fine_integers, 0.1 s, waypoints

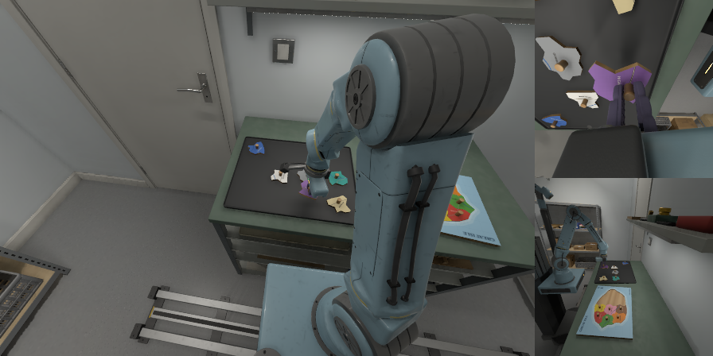R 411 101 91, 0 0 -100, -98 -22 0, 13. Base. Camera 14 194 637, 61 8 -79, 13 -99 0
41110,10105,9130,-24518,19588,46,1316,0,0,0

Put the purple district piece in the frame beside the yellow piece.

41224,7165,9119,-24627,19510,40,29,-1,51,2
